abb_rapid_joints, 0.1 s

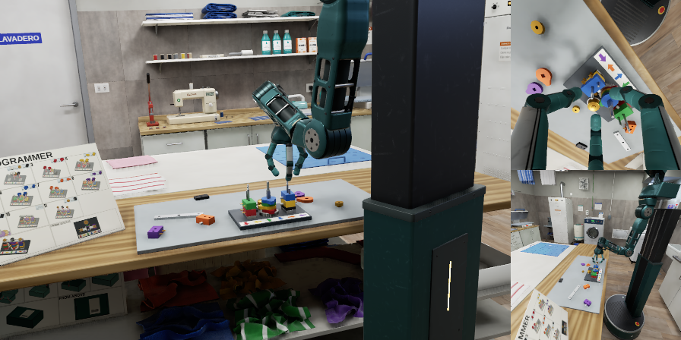R joints 5 5 112 -42 -107 -106, 402 -97 147, 6 0 -100, 6 100 1, 50, tips 0 -33 152, 28 16 152, -29 17 152. Torso joints 834. Base. Camera -599 735 473, 79 -57 -23, -59 -80 -5
MoveAbsJ [4.9,4.8,111.9,-41.7,-106.6,-106.2], vmax, fine, tool0;
g_MoveTo 49.6;
Set_thumb [0.0,-33.2,152.4];
Set_index [28.2,16.3,152.2];
Set_middle [-29.1,16.8,152.4];
Set_torso [834.2];
Set_base [0.0,0.0,0.0];

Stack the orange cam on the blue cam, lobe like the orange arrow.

MoveAbsJ [4.9,6.3,115.3,-42.8,-110.5,-109.9], vmax, fine, tool0;
g_MoveTo 53.8;
Set_thumb [0.0,-35.0,152.6];
Set_index [30.7,17.4,152.5];
Set_middle [-30.6,17.9,152.7];
